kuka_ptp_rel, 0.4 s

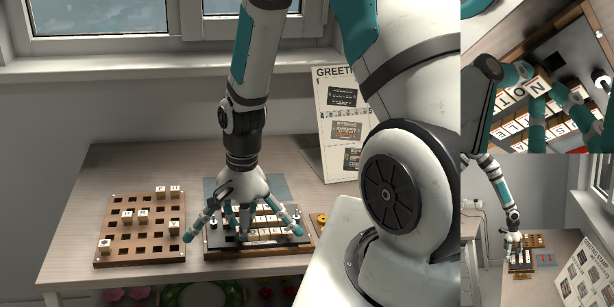R joints 44 38 121 0 21 18, 369 -296 786, 0 0 -100, 48 -88 0, 23, tips 0 -20 146, 109 -35 133, 11 16 147, -12 16 146, -109 -36 133. Torso joints 682. Base. Camera 100 367 1350, 35 -80 -48, -92 -40 -1

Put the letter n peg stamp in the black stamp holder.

PTP_REL {A1 0.02, A2 1.35, A3 -0.37, A4 0.00, A5 -0.98, A6 -0.02}
GRIP(19.7)
SET_ring({ring_x 0.8, ring_y 1.6, ring_z 0.2})
